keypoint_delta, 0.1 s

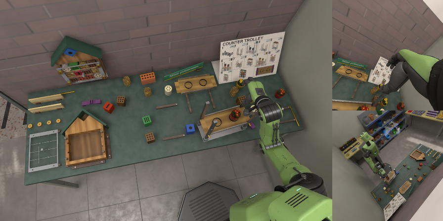R 367 944 485, -6 94 34, 0 -34 94, 66, tips 13 7 124, 21 88 126, 4 88 126, -10 36 60. Base. Camera 1381, -1 92 38, 100 1 0

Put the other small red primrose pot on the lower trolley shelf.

R501500500500502496500499504t500499500i500499500m500500500r500500500 B500500464
